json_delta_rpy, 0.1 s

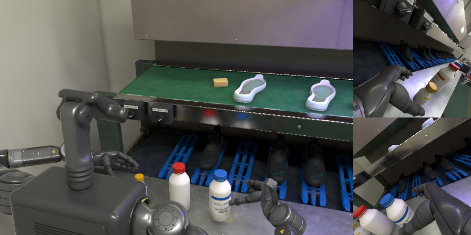R 375 -345 136, 29 87 -39, 95 -32 0, 96, tips 15 -12 123, 20 103 125, 4 106 126, -12 105 122, -27 99 105. L 423 92 98, -30 -84 -46, -94 34 0, 90, tips 15 6 124, 21 -99 126, 4 -99 126, -13 -99 122, -28 -102 103. Camera -506 -449 854, 84 30 -45, 32 -95 -4

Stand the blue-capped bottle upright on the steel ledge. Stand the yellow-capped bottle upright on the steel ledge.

{"right": {"position": {"x": -2.9, "y": -9.0, "z": 8.8}}, "left": {"position": {"x": 3.1, "y": 8.1, "z": 9.1}, "grip": 0.99}}
